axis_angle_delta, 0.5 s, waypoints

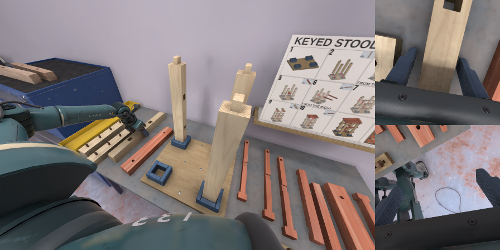R 199 -431 255, -1 0 -100, -24 -97 0, 110. L 473 498 27, 34 -2 -94, -5 -100 0, 61. Base. Head 25 41. Camera 106 36 534, 69 32 -65, 42 -91 0

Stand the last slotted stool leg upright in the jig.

left position: 0.0 0.0 0.1; rotation: -0.91 -0.40 -0.01 0.5; gripper: 0.9
base: 0.0 0.0 0.0
head: -0.1 0.0
